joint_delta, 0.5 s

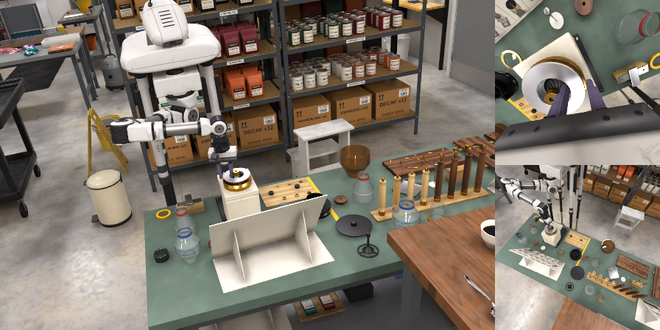R joints 49 101 -85 136 -78 85 -78, 549 110 228, -1 -1 -100, -26 -97 1, 33. Torso joints 681. Base. Camera 2107 -46 1117, -87 14 -48, 22 97 -12

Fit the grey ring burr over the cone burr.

R515531579479577536496501 B500500500
